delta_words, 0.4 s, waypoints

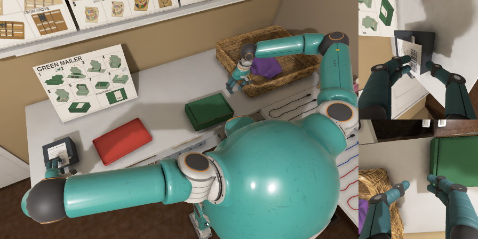R 309 806 743, 0 100 0, -92 0 -39, 35, tips 0 -27 146, 12 26 147, -12 26 147. L -504 861 333, -35 61 71, 27 80 -54, 30, tips 0 24 146, 12 -23 147, -12 -23 146. Base. Camera 936, 1 83 56, 100 -2 0

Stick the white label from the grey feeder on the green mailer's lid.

R up 1 away 1 close 1t500500500i500500500m500500500 L left 2 up 1 away 4 tipaway 0 close 1t500499500i500501500m500500500 B500500500
